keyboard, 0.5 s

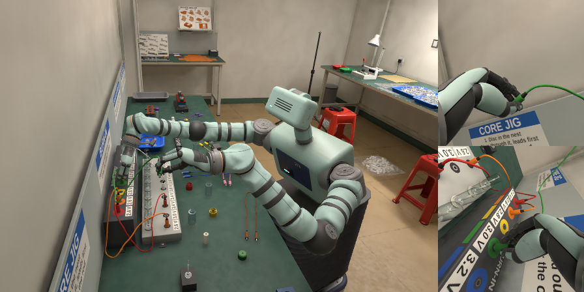R -327 603 920, -37 92 -7, 10 -3 -99, 4, tips 13 30 105, 21 47 105, 5 46 105. L -123 386 632, -86 51 -4, 44 78 45, 6, tips 13 -30 105, 20 -49 106, 5 -49 105. Base. Camera 747, 2 45 89, 100 -5 0

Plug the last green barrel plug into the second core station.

R> z15 thumb -3 -20 4 index 2 15 2 middle 1 16 2 L> x6
